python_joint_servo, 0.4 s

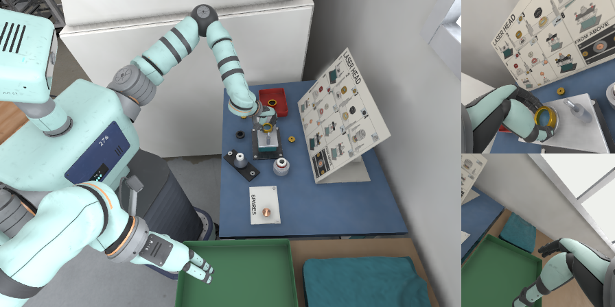R joints 118 71 -77 117 -126 99 -136, 480 -139 351, 0 0 -100, 100 0 0, 81, tips 13 -10 103, 18 89 104, 3 90 105. L joints 104 90 -118 122 -151 88 -83, 450 413 110, 0 0 -100, -52 -86 0, 34, tips 12 -14 104, 17 -61 105, 3 -60 105. Torso joints 226. Base. Camera 636 -160 801, -32 48 -82, 91 41 -11
right.servo_j([2.061, 1.232, -1.350, 2.044, -2.191, 1.724, -2.371])
right.gripper.move(0.081)
right.move_thumb(0.013, -0.010, 0.103)
right.move_index(0.018, 0.089, 0.104)
right.move_middle(0.003, 0.090, 0.105)
left.servo_j([1.822, 1.573, -2.051, 2.134, -2.634, 1.530, -1.449])
left.gripper.move(0.034)
left.move_thumb(0.012, -0.014, 0.104)
left.move_index(0.017, -0.061, 0.105)
left.move_middle(0.003, -0.060, 0.105)
torso.move(0.226)
base.move(0.000, 0.000, 0.000)

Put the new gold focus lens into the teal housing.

left.servo_j([1.816, 1.528, -2.042, 2.103, -2.605, 1.607, -1.391])
left.gripper.move(0.019)
left.move_thumb(0.014, -0.026, 0.102)
left.move_index(0.017, -0.055, 0.104)
left.move_middle(0.004, -0.055, 0.104)
